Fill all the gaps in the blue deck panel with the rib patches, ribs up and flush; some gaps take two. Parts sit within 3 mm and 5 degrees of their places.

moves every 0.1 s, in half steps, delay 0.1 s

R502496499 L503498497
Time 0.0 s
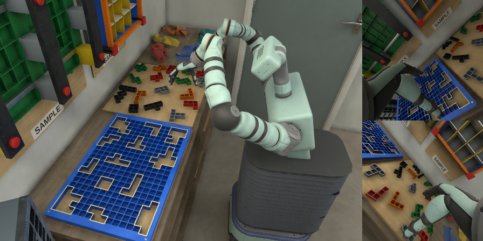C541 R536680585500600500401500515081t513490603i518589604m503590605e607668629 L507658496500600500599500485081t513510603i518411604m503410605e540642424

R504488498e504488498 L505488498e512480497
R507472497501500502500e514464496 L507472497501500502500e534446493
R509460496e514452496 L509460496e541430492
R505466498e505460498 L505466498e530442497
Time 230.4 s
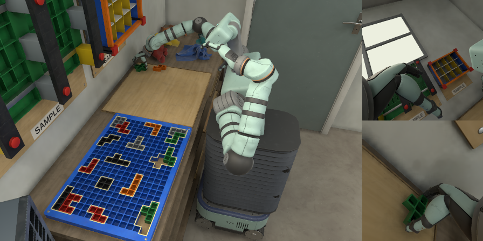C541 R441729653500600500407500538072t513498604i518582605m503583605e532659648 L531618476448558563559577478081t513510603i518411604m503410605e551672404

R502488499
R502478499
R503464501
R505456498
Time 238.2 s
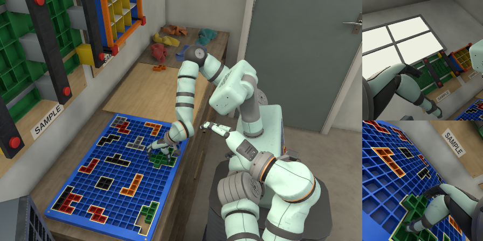C541 R482723452500600501404500526071t513498604i517582605m503582605e518631501 L525618372450558565559577476081t513510603i518411604m503410605e543672300

Rt500504500i500497500m500498500
R501500502t500499500i500501500m500501500
Rt500499500i500501500m500502500
R503498501t500499500i500502500m500502500
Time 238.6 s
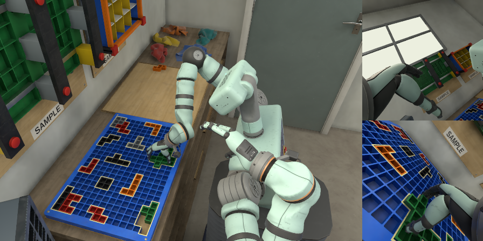C541 R482725452500600501404500526075t513496604i518583605m503583605e517633501 L525618372450558565559577476081t513510603i518411604m503410605e543672300

Rt500498500i500502500m500503500
Rt500497500i500504500m500504500
Rt500497500i500502500m500502500
hold
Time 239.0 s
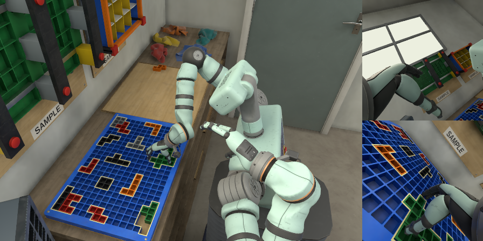C541 R482726452500600501404500526080t512494604i518586605m503586605e517633501 L525618372450558565559577476081t513510603i518411604m503410605e543672300

hold
R503488501
R502476505500502500500t500505500i500496500m500497500
R499468527500510500500t500507500i500493500m500495500
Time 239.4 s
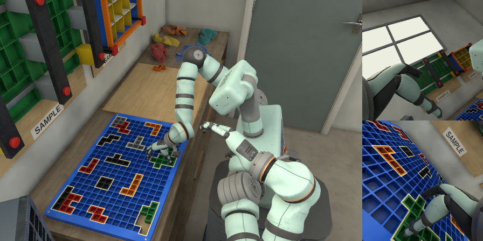C541 R482724452500600501404500527081t512492604i518586605m503587605e517632501 L525618372450558565559577476081t513510603i518411604m503410605e543672300

R498466554500518500500t500506500i500494500m500495500
R495472581500528500500t500506500i500495500m500495500
R494480602500534500500m500495500
R493490609502538499500t500503500i500497500m500499500
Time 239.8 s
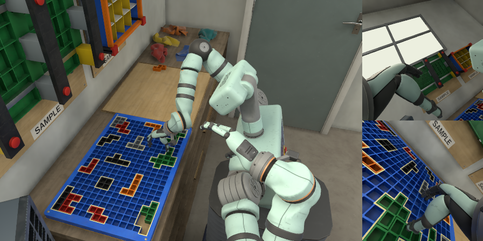C541 R481718466501600500409500542066t513500604i518578605m503580605e523628509 L525618372450558565559577476081t513510603i518411604m503410605e543672300

R492496612503540501500t500501500i500499500m500497500
R491496610503540501500
R493498609501538502500e527516558
R493498611501538502500e527526565
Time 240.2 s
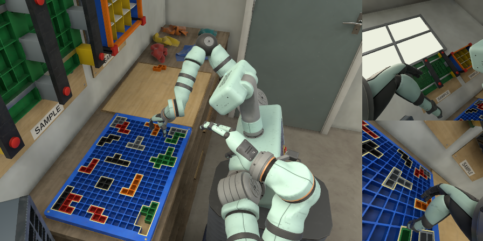C541 R479717490501600500426500567062t513502604i518577605m503577605e530628521 L525618372450558565559577476081t513510603i518411604m503410605e543672300

R492498613502540499500e526526556
R492498612502540499500e525532555
R493498609503538501500e524530548
R493498609503538501500e522532543
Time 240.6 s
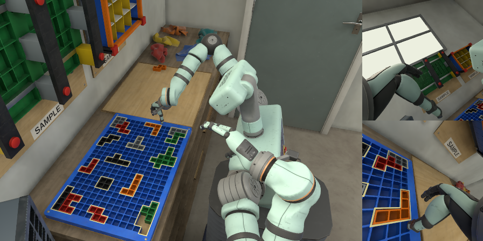C541 R477718518501600500451500587062t513502604i518577605m503577605e539635537 L525618372450558565559577476081t513510603i518411604m503410605e543672300

R491496610501538502500e519532537
R493498611501540502500e515526528
R493496611503538501500e509530524
R490496608503538501500e503532521
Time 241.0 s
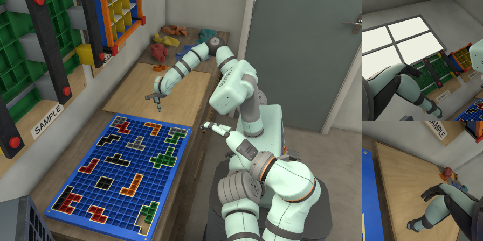C541 R475718539500600500476500597062t513502604i518577605m503577605e542640543 L525618373450558565559577476081t513510603i518411604m503410605e543672300

R491498610501538502500e497526512
R491498610501538502500e489522505
R491496605502538499500e478528501
R493496591503532501500e474524496
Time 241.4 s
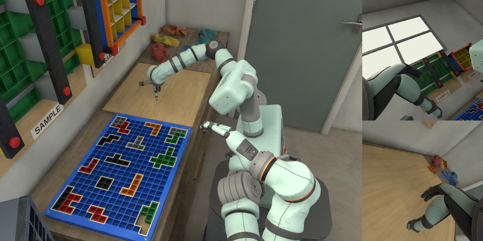C541 R473718563500600499505501600062t513502604i518577605m503577605e543646547 L525618373450558565559577476081t513510603i518411604m503410605e543672300

R495498571503524501500
R496496544503516501500
R498496525501510502500
hold
